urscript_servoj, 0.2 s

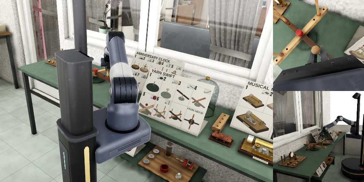R joints -63 74 38 0 30 -1, 410 695 871, 27 54 -80, 90 -44 0, 13. Torso joints 518. Base. Camera -487 -738 1529, 57 69 -44, 79 -62 6
servoj([-1.1020, 1.2916, 0.6677, 0.0086, 0.5302, -0.0173])
rq_move(225)
set_torso([0.518])
set_base([0.000, 0.000, 0.0000])

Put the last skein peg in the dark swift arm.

servoj([-1.1013, 1.3022, 0.6646, 0.0096, 0.5228, -0.0192])
rq_move(255)
set_base([0.000, 0.000, 0.0001])
